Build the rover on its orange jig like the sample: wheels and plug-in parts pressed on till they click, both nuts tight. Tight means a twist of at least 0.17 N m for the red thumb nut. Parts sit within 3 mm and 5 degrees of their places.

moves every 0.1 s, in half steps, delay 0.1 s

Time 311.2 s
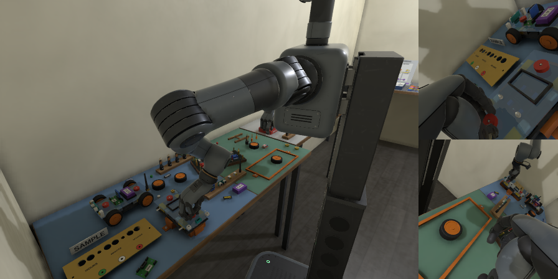C525 R580625543500600500440500420031t517514609i527579610m506544575r487540567e664559518 L482639402499600500584501555014t515469622i525438624m506439624r486458557e488534351

L502504501500466500500
L502504501501486498500
L503504499501496498500
hold
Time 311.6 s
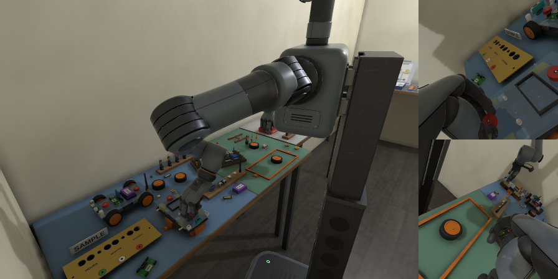C525 R580625543500600500440500420031t517514609i527579610m506544575r487540567e664559518 L482639402499600500570501571014t514469622i525438624m506438624r486458557e486537353

Lt508462482i498521491m500520490
Lt502486496i499507498m500507497
Lt499500500i500499500m500499500
L502504501t500501500i500499500m500499500
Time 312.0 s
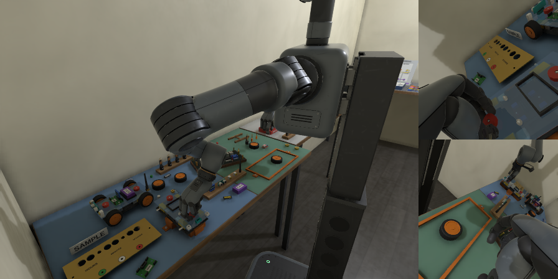C525 R580625543500600500440500420031t517514609i527579610m506544575r487540567e664559518 L482639402499600500570501572015t515470623i525438624m506438624r486458557e486537353

Lt500501500i500499500m500499500
Lt500502500i500498500m500499500
Lt500506500i501495500m500495500r500501501
Lt501506500i501493500m500494500r500501505
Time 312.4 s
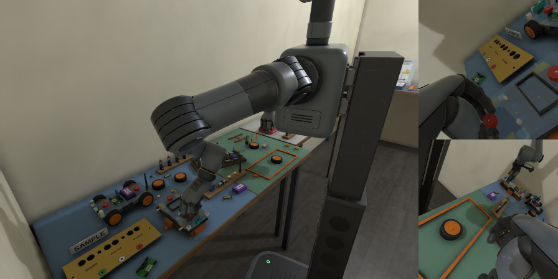C525 R581625543500600500440500420031t517514609i527579610m506544575r487540567e664559518 L482639402499600500570501572020t515472623i525435624m506435624r486458557e486537353

Lt502506500i501493500m500494500r500502506
Lt502504501i501493501m500495501r500501506
L498502499t502501501i500498501m500498501r500501506
L498494499t501492499i500503500m500503499r500500503
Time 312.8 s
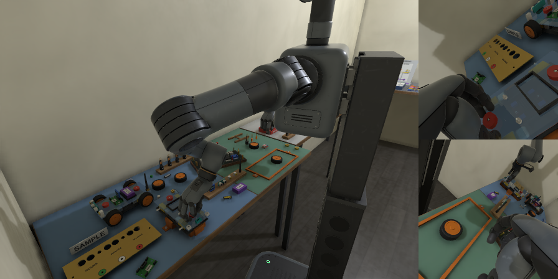C525 R581625543500600500440500420031t517514609i527579610m506544575r487540567e664559518 L482639403500600500570500572031t517477623i526429624m506430624r487460564e486538353

L497488498500492500500t502479495i499510498m500510497r500500499
L497480498500456500500t503470490i499515496m500515495r500500497
L497476501500414500500t499507502i500498501m500497502r500500501
L499484502501394498500t499516504i501492502m500494502
